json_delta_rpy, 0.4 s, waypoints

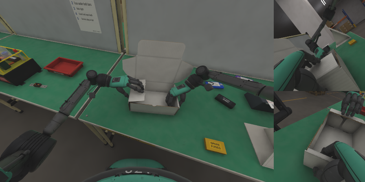R 414 -207 26, -37 2 -93, 7 100 -1, 8, tips 18 37 121, 23 60 124, 4 60 123, -12 61 121, -28 63 109. L 454 16 93, -6 -64 -77, 6 76 -64, 83, tips 15 0 126, 21 -96 127, 4 -99 126, -13 -96 122, -28 -97 106. Base. Head 0 46. Camera 115 1 529, 63 0 -77, 0 -100 0

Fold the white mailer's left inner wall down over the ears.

{"right": {"position": {"x": -3.5, "y": -2.4, "z": -10.8}, "rotation": {"roll": 0.3, "pitch": 4.2, "yaw": -0.6}, "grip": 0.00, "thumb": {"thumb_x": 1.5, "thumb_y": 7.4, "thumb_z": -2.5}, "index": {"index_x": -0.1, "index_y": -0.3, "index_z": -0.1}, "middle": {"middle_x": 0.0, "middle_y": 0.1, "middle_z": -0.2}, "ring": {"ring_x": 0.0, "ring_y": 0.1, "ring_z": 0.0}, "little": {"little_x": 0.4, "little_y": -0.5, "little_z": 0.0}}, "left": {"position": {"x": -4.8, "y": 3.1, "z": -9.7}, "rotation": {"roll": 12.4, "pitch": 5.7, "yaw": -3.6}, "grip": 0.85, "thumb": {"thumb_x": 0.0, "thumb_y": 0.3, "thumb_z": 0.2}, "index": {"index_x": -0.1, "index_y": -1.8, "index_z": -0.8}, "middle": {"middle_x": -1.0, "middle_y": 0.2, "middle_z": 0.0}, "ring": {"ring_x": -0.1, "ring_y": -0.4, "ring_z": 0.0}, "little": {"little_x": -0.1, "little_y": -0.5, "little_z": -0.2}}, "base": {"forward": 0.1, "left": 0.1, "turn_left": 0.0}, "head": {"pan": 0.1, "tilt": 0.0}}
